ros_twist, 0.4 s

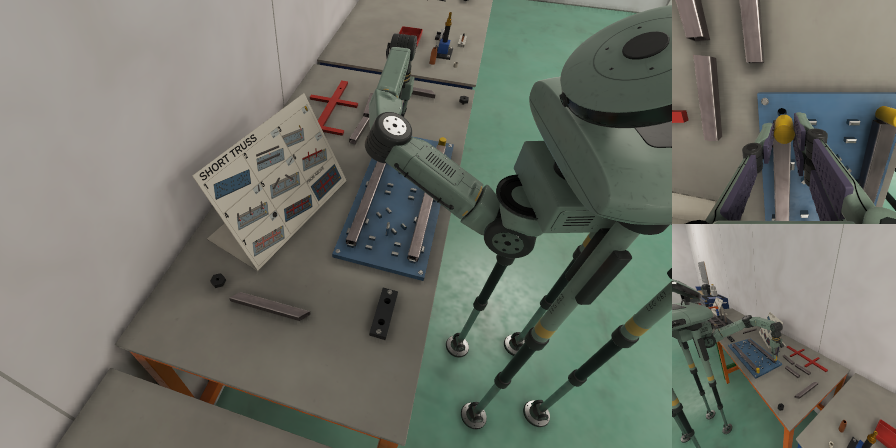R 433 -539 96, -1 1 -100, -94 33 1, 23. Base. Camera 651 625 919, -1 -65 -76, -100 2 0

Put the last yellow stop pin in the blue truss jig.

twist: {linear: {x: -0.002, y: -0.009, z: -0.031}, angular: {x: 0.00, y: 0.00, z: 0.00}}
gripper: {position: 0.014}
cmd_vel: {linear: {x: 0.000, y: 0.000}, angular: {z: 0.000}}
